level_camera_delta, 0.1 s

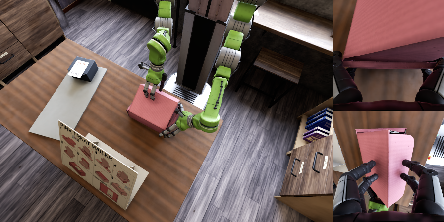R -41 732 479, -11 97 -21, 44 24 87, 59, tips 18 -36 146, 18 39 146, -18 37 146, -18 -34 146. L 47 841 372, -59 74 33, 49 0 87, 126, tips 18 99 129, 18 -101 130, -18 -84 140, -18 87 138. Base. Camera 880, 3 89 46, 100 -3 0

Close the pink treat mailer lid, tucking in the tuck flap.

R500498498485503508497t500498500i500499500m500501500r500496500 L500502501500500500500t500498501i500504503m500502501r500495503 B500500500
